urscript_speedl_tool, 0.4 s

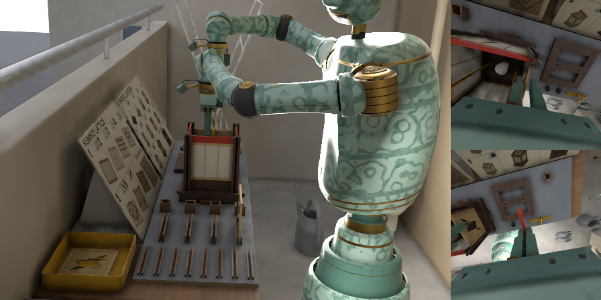R -17 368 1856, 1 100 1, -1 -1 100, 4. L -36 463 1639, 0 100 1, -1 -1 100, 16. Base. Camera 1415, 1 31 95, 100 -4 0

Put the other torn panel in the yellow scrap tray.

speedl(in_tool([0.000, 0.000, 0.000, 0.00, 0.00, 0.00]), a=5) # right
rq_move(255) # right
speedl(in_tool([0.000, -0.001, -0.006, 0.00, 0.00, 0.00]), a=5) # left
rq_move(255) # left
set_base([0.000, 0.000, 0.000])
